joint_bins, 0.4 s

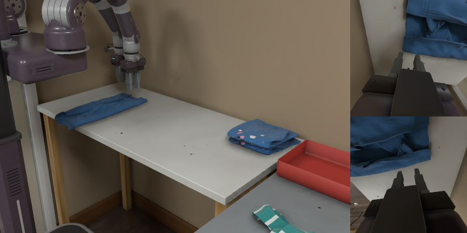R joints -25 57 30 60 0 33 -65, 484 12 96, -1 0 -100, 100 0 -1, 32. L joints -5 62 23 62 -1 33 -84, 537 149 92, 0 1 -100, -100 0 0, 32. Torso joints 849. Base. Camera -562 -1235 624, 67 63 -38, 69 -73 0

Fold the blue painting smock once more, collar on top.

130 146 115 109 128 142 126 87 128 137 125 120 128 130 128 85 128 128 128 128
